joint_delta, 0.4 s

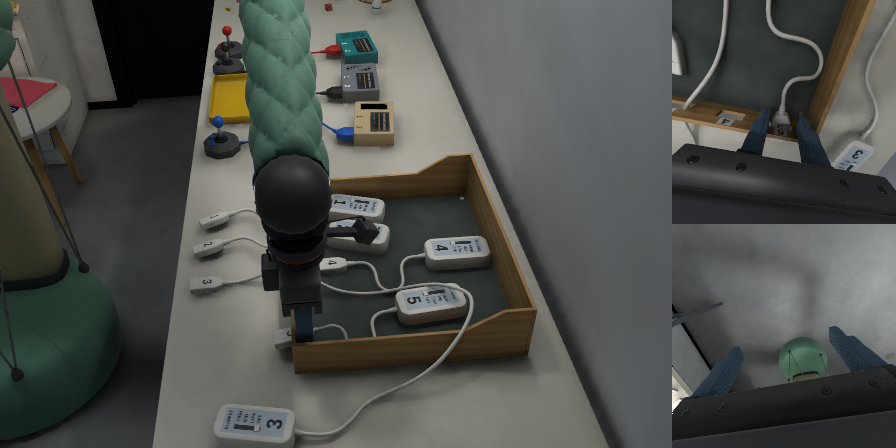R joints 103 23 -88 89 101 -97 67, 810 31 303, 0 0 -100, 0 -100 0, 110. L joints -51 111 26 78 109 -67 88, 728 800 44, 0 0 -100, 100 0 0, 35. Torso joints 592. Camera 1351 812 716, -77 4 -63, 8 100 -3

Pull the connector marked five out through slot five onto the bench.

R500499500499500500500500 L533493509531481468531515
